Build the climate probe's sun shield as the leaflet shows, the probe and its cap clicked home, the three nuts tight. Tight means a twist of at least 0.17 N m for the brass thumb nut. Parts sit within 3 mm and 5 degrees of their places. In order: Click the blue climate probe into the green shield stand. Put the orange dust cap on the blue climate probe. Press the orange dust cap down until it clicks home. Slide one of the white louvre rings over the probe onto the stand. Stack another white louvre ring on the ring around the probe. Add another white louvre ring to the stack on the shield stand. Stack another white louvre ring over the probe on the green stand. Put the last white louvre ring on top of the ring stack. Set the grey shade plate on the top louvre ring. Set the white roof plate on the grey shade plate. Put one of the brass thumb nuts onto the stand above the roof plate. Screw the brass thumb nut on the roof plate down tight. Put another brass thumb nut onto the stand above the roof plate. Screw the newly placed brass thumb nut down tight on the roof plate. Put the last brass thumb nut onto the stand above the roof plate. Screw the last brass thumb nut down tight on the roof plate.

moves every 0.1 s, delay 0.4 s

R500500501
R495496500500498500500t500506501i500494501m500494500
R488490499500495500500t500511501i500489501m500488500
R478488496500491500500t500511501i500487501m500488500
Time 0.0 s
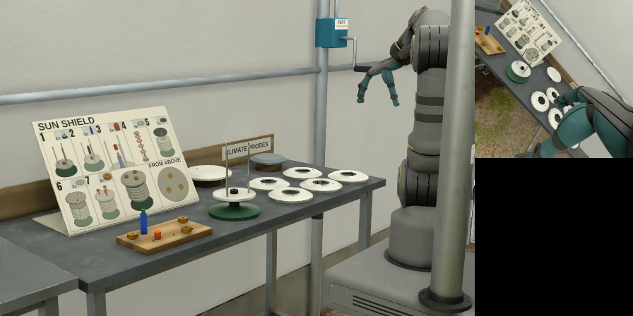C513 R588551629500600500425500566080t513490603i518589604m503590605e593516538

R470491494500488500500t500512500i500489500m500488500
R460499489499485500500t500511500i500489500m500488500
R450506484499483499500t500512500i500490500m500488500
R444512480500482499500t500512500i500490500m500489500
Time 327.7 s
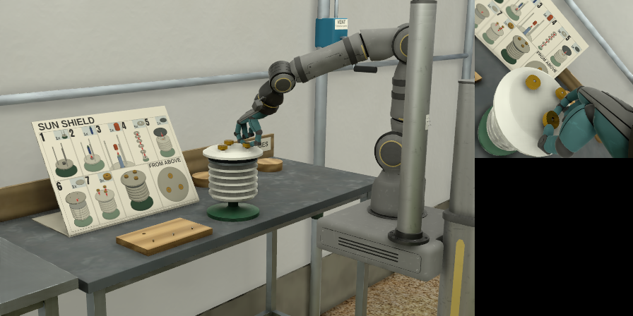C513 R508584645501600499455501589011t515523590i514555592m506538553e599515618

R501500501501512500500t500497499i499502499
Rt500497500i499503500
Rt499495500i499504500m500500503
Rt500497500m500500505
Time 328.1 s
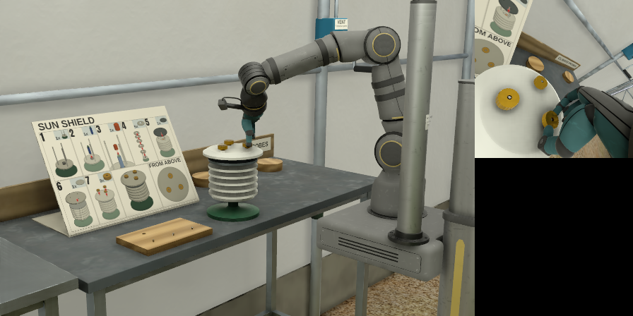C513 R508583645500600500512500599013t514521590i515557592m506537554e584518627

R500499501499487500500t500499500m500500505
R500499502499465500500m500500505
R500499502499446500500
R500499502500436500500m500500503
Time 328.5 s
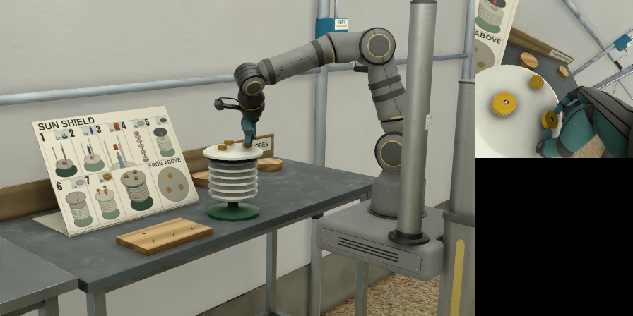C513 R508584645500600500512500599019t514517590i514561592m506536558e583518628

R500499502500436501500
R499499503500440501500e531500489
R499499503500445501500
R498499502500448501500
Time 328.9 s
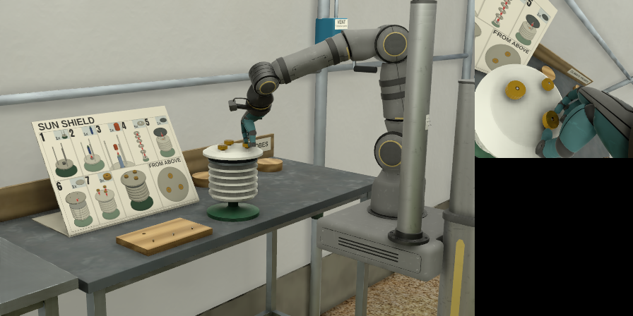C513 R508584645501600499458501591019t514517590i514561592m506536562e596515619

R498499502500450501500
R498500501500449500500
R498500501500447500500
R498500501500443501500
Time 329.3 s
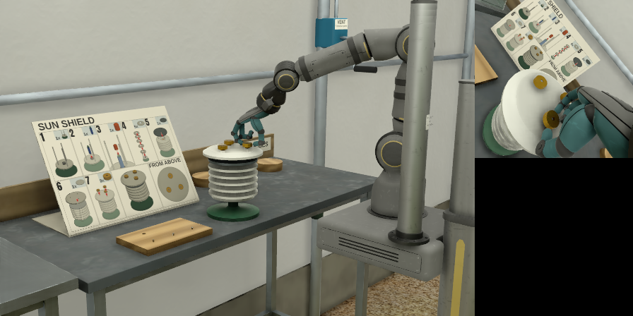C513 R508583645501600499406501534019t514517590i514561592m506536562e605515618

R498499500500439501500
R498499500500436501500t500503500i501497500
R499500500499434501500t500505500i501495500
R499500500499433500500i501495500
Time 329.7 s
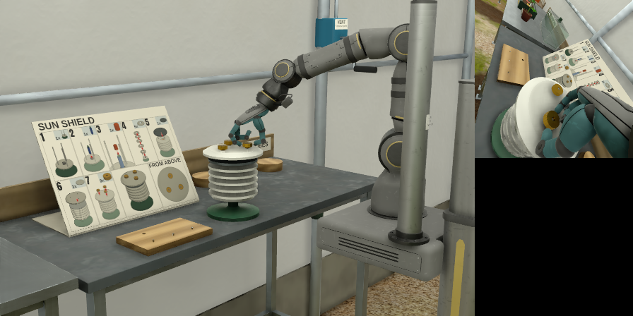C513 R507583645501600500403501477019t514517590i514561592m506536562e600515624

R500500499499433500500i500495500
R501500498500441500500t500502500i500495500
R501500500499480500500t500498500i500499499
R501500501500525500500t500501499i501497498m500500498
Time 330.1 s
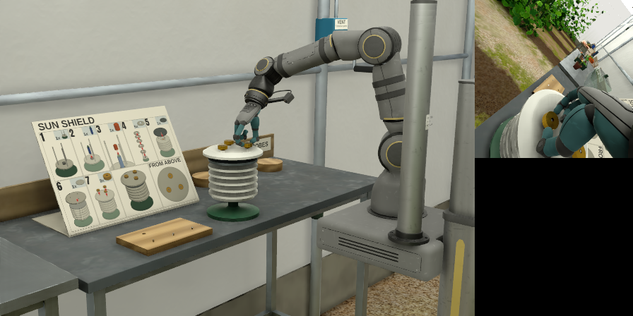C513 R506583645500600500451500413013t514521590i515557592m506536562e582519630

R502499502500556500500t500504498i501495497m500500497
R502499502500565500500t500503499
R502499503500567500500t501503499m500500497
R502499503500567500500t501503499i501495498m500500497
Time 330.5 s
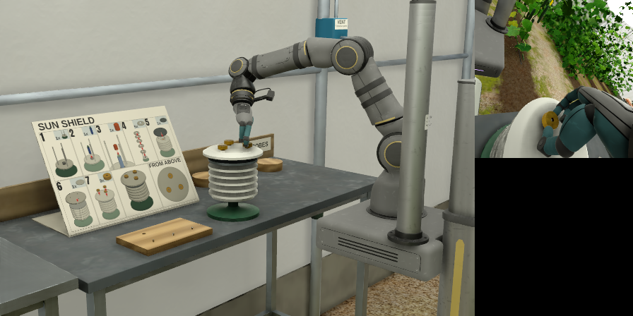C513 R506584644500600500483500402012t514521590i515556591m506536562e574522633

R502499502500564500500t501504499
R503499502500561501500i501494498m500500497
R503499501500557501500
R502499501500553501500m500500497
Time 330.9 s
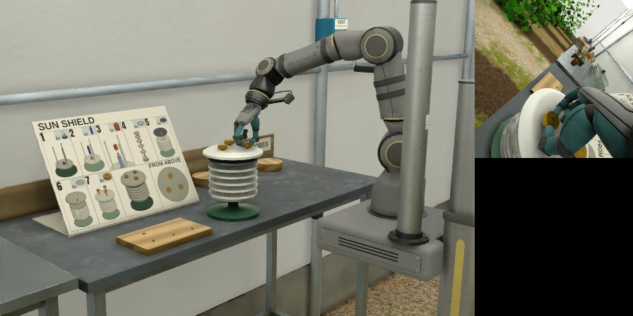C513 R507584645501600500416501446011t514522590i515555591m506536558e593516626

R502499501500551501500
R502500500501551500500m500501498
R502500500501552500500
R502500500501556500500
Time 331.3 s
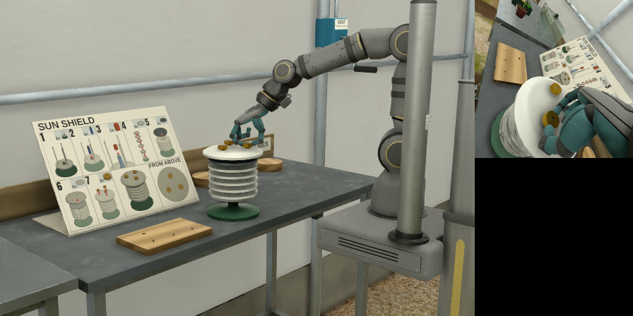C513 R507584645501600499403501523010t514523590i515555591m506536555e605515621

R502499500501561501500
R501499500501565501500t500501499i500497499
R501499500501566501500t499500500i500500501
R501499501501542500500t500499500i500501500
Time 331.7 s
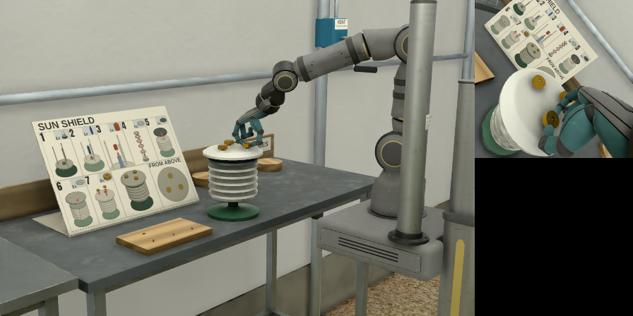C513 R508584645501600499431502572011t514523590i515556591m506537553e602515617

R500500501501497500500t500498500i500502500
R500500502500457500500t501497500i500503500
R501499502500438500500t500497500i500503500
R500499502500436500500t500496500i500503500
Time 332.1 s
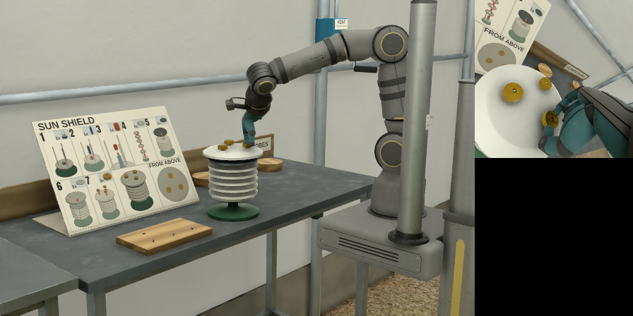C513 R508583645500600499499501600012t513522591i515556592m506537553e587517625

R499499502500440500500i499503500m500499504
R498499502500445501500t500499500m500500505
R498499503500448501500m500500505
R499499503500450501500m500500505
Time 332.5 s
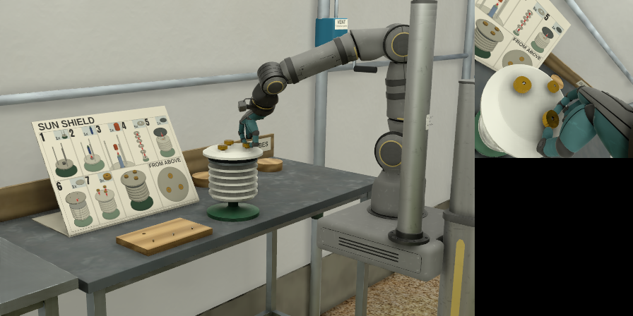C513 R508584645501600499441501581017t514518590i515560592m506537553e600515617

R499500502500449500500m500500504
R498500501500446500500
R498500500500443501500m500500502
R498499500499439501500
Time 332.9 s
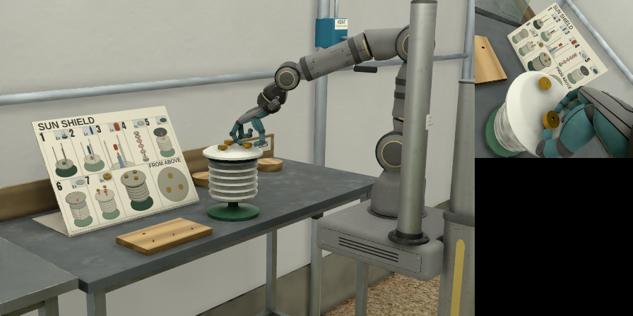C513 R507584645501600500402501519019t514517590i514562592m506537560e605515619

R498499499499436501500t500503500i500497500
R498499499500434501500t501505500i501495500
R499500499500433501500i501495500
R500500499499433500500i501495500e447521517
